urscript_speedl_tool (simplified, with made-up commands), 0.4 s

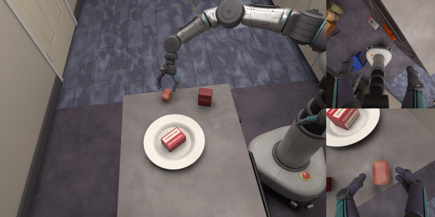R -69 728 616, -21 82 -53, -93 0 38, 49, tips 0 -31 97, 8 30 97, -8 30 97. L 326 564 289, 0 100 0, -75 0 67, 83, tips 0 50 96, 8 -49 97, -8 -49 97. Camera 1524, -9 81 58, 99 11 0

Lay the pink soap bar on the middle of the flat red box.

right: speedl(in_tool([-0.022, 0.000, 0.069, 0.00, 0.00, 0.00]), a=5)
right: rq_move(158)
right: set_thumb([0.000, 0.024, 0.000])
right: set_index([0.000, -0.024, 0.000])
right: set_middle([0.000, -0.026, 0.000])
left: speedl(in_tool([0.000, 0.000, 0.000, 0.00, 0.00, 0.00]), a=5)
left: rq_move(0)
left: set_thumb([0.000, 0.000, 0.000])
left: set_index([0.000, 0.000, 0.000])
left: set_middle([0.000, 0.000, 0.000])
